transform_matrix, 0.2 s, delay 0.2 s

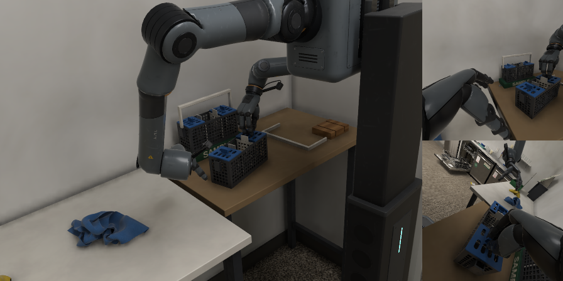R 416 -7 133, -5 3 -100, -18 98 4, 0, tips 16 39 123, 24 55 125, 6 54 124, -14 43 56. L 314 349 178, 21 -61 -77, -95 6 -31, 96, tips 17 13 122, 29 -106 123, 6 -107 125, -18 -107 121. Camera -555 944 741, 71 -56 -42, -65 -76 -10
right matrix: -0.982 -0.181 -0.053 0.416 -0.183 0.983 0.031 -0.007 0.046 0.040 -0.998 0.133; gripper: 0.000; thumb: 0.016 0.039 0.123; index: 0.024 0.055 0.125; middle: 0.006 0.054 0.124; ring: -0.014 0.043 0.056
left matrix: -0.229 -0.950 0.211 0.314 -0.792 0.055 -0.608 0.349 0.566 -0.307 -0.765 0.178; gripper: 0.096; thumb: 0.017 0.013 0.122; index: 0.029 -0.106 0.123; middle: 0.006 -0.107 0.125; ring: -0.018 -0.107 0.121

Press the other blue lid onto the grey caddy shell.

right matrix: -0.982 -0.182 -0.052 0.416 -0.183 0.983 0.031 -0.007 0.045 0.040 -0.998 0.131; gripper: 0.003; thumb: 0.016 0.036 0.123; index: 0.024 0.057 0.125; middle: 0.006 0.056 0.124
left matrix: -0.229 -0.950 0.211 0.313 -0.792 0.055 -0.608 0.349 0.567 -0.306 -0.765 0.178
